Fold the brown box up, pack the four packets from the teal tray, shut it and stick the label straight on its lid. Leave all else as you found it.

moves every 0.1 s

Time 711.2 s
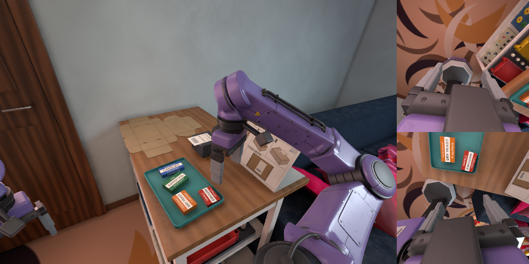C529 R519583345500600500561500579094e589570325 L402608307500600500561500579094e425537228 E448529

hold
R500497500 L500497500
R500491500e500491500 L500491500e500491500
R500481500e500481500 L500481500e500482500
R500473499e499475501 L500473500e500474500
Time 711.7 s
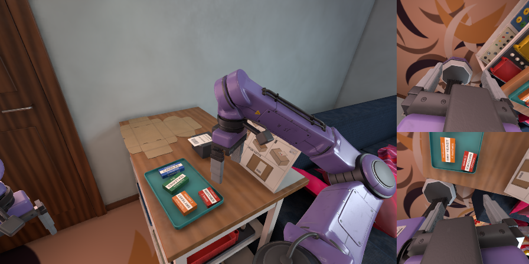C529 R519583345500600500561500579094e589569325 L402607307500600500561500579094e425536228 E448529

R500468499e499474501 L500468499e501472499
R500468499e499474501 L500468499e501472499
R500470500e500473500 L500471500e500472500
R500476500e501472499 L500477500e499473501
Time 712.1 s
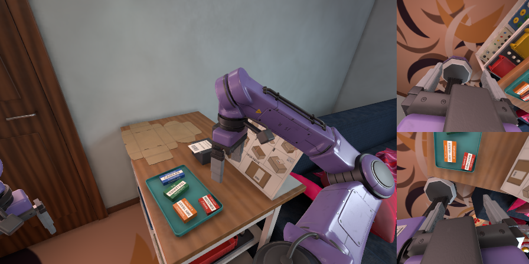C529 R519582345499600500561500579094e589570325 L402606307500600500561500579094e425537228 E448529

R500485500e501480499 L500486500e499481501
hold
hold
hold
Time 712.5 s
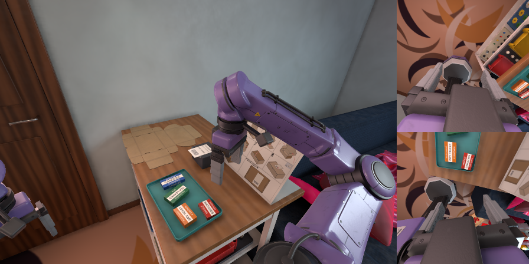C529 R519583345500600500561500579094e589571325 L402608307500600500561500579094e425537228 E448529

hold
hold
B500500501
B500500509
B500500521
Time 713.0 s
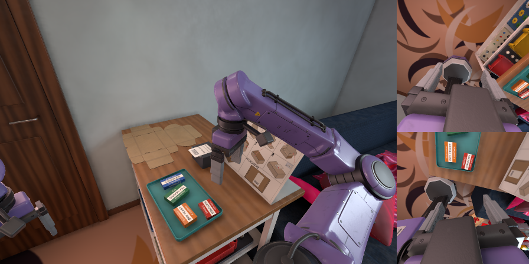C529 R519583345500600500561500579094e589571325 L402608307500600500561500579094e425537228 E448529

R498500500 L499500499 B500500537
B500500549
L498500498 B500500561
B500500570
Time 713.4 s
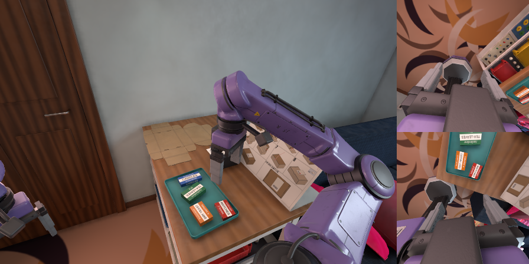C529 R519583345500600500561500579094e589571325 L402608307500600500561500579094e425537228 E448529

R499500499 B500500577
L499500499 B500500581
B500500582
B500500581
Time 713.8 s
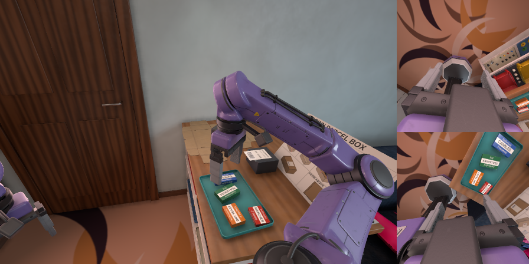C529 R519584345500600500561500579094e589571325 L401608307500600500561500579094e425537227 E448529

B500500578
B500500572
B500500564
L501499500 B500500552
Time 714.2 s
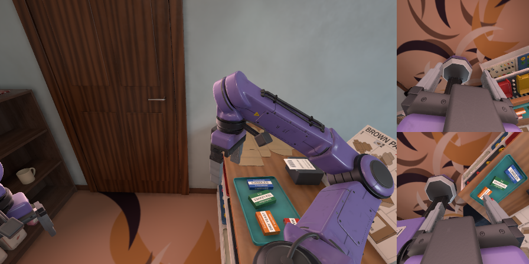C529 R519583345500600500561500579094e589571326 L401608307500600500561500579094e425537228 E448529

R501499500 B500500540
B500500526
R502500500 L502500501 B500500513
R502500500 B503500502
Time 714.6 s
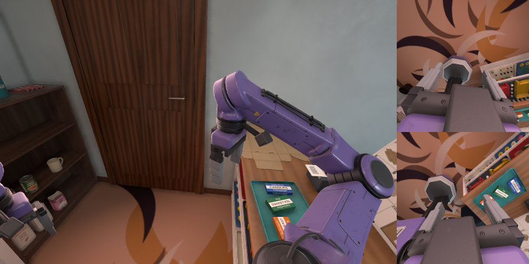C529 R519583345500600500561500579094e589571325 L402608307500600500561500579094e425537228 E448529

B509500496
L500500501 B516500492
B523500489
B531500486
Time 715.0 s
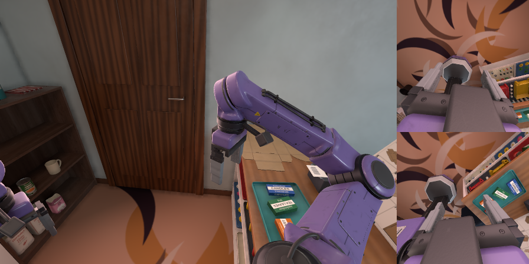C529 R519583345500600500561500579094e589571325 L402608307500600500561500579094e424537228 E448529

B538499483
B544499480
R500501501 B549499478
L500500501 B555499477
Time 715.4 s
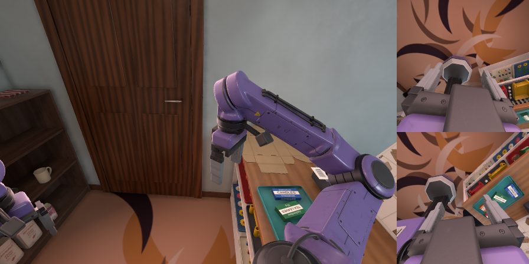C529 R519583345500600500561500579094e589571325 L402608307500600500561500579094e424537228 E448529

B561498474
B566498472
B569498471
B572498470
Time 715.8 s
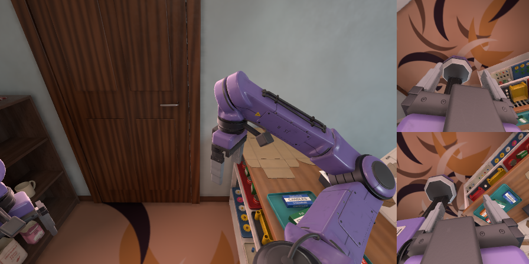C529 R519583345500600500561500579094e589571325 L402608307500600500561500579094e425537228 E448529

B575498468
B578498467
B579497466
R500500501 B580497465
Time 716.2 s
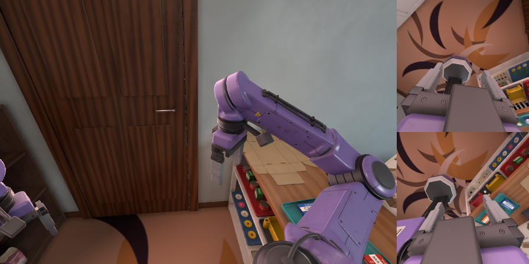C529 R519583345500600500561500579094e587571327 L402608307500600500561500579094e422537232 E448529

B580497466
B579498468
L500500500 B577498467
B575498468
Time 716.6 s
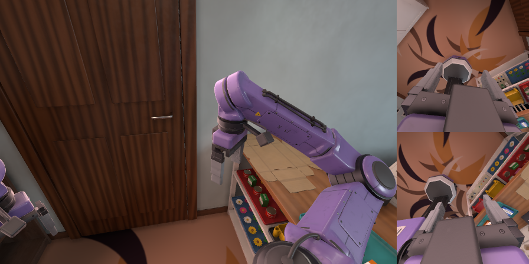C529 R520583345500600500561500579094e590571325 L402608307500600500561500579094e425537228 E448529

B573497468
B569498470
B565498473
B561498476
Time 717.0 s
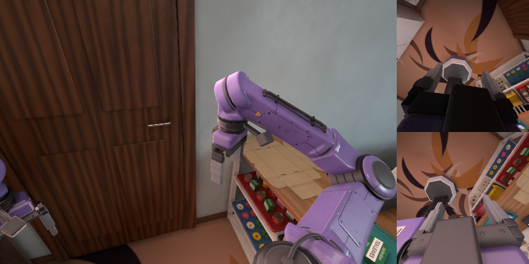C529 R520583345500600500561500579094e588571326 L402608307500600500561500579094e423537230 E448529

B556498476
B550499479
B543499483
R500499499 B537499485
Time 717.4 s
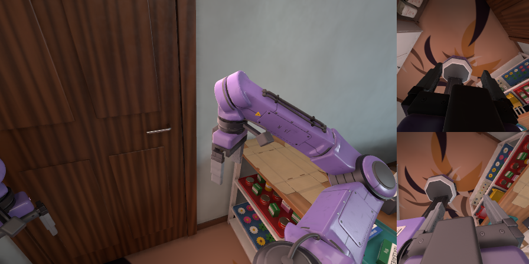C529 R520584345500600500561500579094e590571324 L402608307500600500561500579094e425537228 E448529

B531499486
B524499491
L500499499 B516499494
B509500497
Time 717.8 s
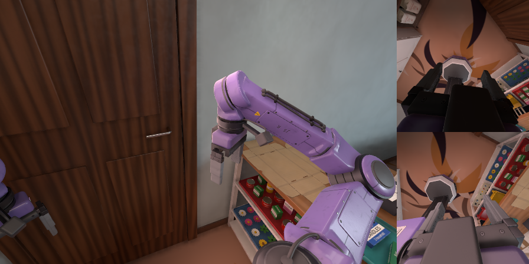C529 R519583345500600500561500579094e590570325 L402608307500600500561500579094e425537227 E448529

B504500495
B504499486
R501500499 B508499472
L501500501 B513499457
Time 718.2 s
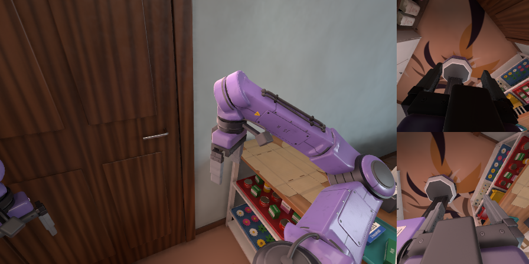C529 R519583346500600500561500579094e590571325 L402608307500600500561500579094e424537230 E448529

R501501502 L501501503 B517499447
B521498437
L501500501 B524498429
R501500500 B525498424
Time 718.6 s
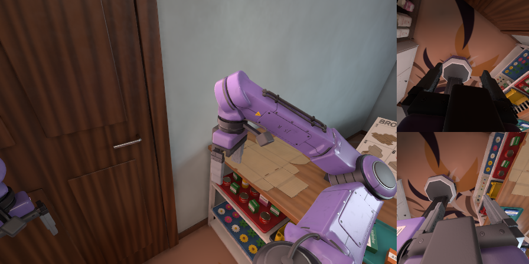C529 R520583345500600500561500579094e589571325 L402608307500600500561500579094e425537228 E448529

B526498422
B526498421
B525498422
B523498427
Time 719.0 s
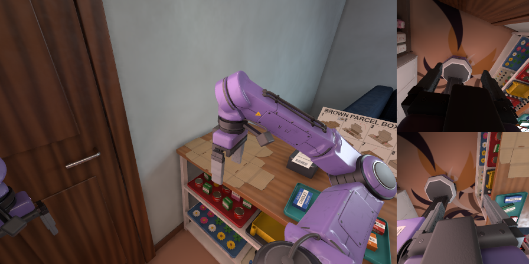C529 R520583345500600500561500579094e590571324 L402608307500600500561500579094e425537228 E448529

B521498434
B518498445
B514499457
B510499470
